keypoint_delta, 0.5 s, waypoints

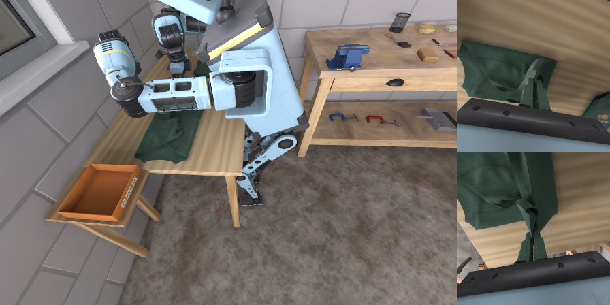R -231 459 785, 1 100 8, 9 -8 99, 4. L -455 463 802, 1 99 11, 9 -11 99, 5. Base. Camera 1481, -6 77 63, 100 8 0

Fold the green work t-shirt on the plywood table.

R498503487501500504500500495 L498503486500499508499501499 B500501500
